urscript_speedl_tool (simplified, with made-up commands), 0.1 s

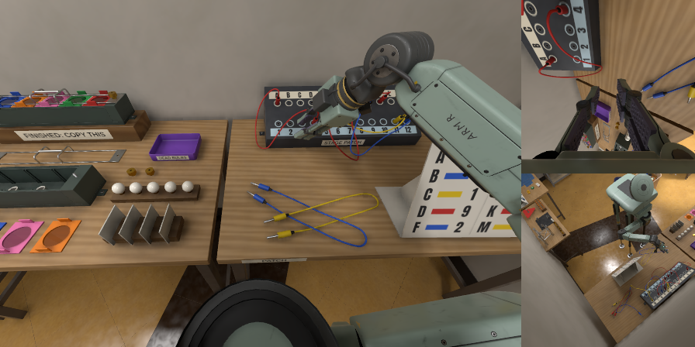R 114 299 444, -37 80 47, 4 52 -85, 29. Base. Head -2 47. Camera 1312, 0 73 68, 100 0 0

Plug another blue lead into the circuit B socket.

speedl(in_tool([-0.059, 0.091, 0.022, -0.53, -0.02, 0.86]), a=5)
rq_move(194)
set_base([0.000, 0.000, 0.00])
set_head([0.00, 0.00])
